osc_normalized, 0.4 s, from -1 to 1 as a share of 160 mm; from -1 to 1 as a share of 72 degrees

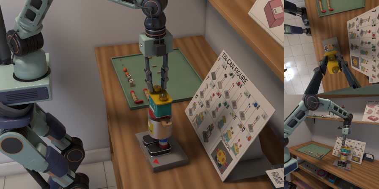R 468 -358 268, 0 0 -100, 99 12 0, 35. Base. Camera 222 -1551 1012, 14 83 -54, 98 -18 -4

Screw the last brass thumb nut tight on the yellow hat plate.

[0.000, 0.000, 0.000, -0.001, 0.002, 0.359, 0.77, 0.000, 0.000, 0.000]
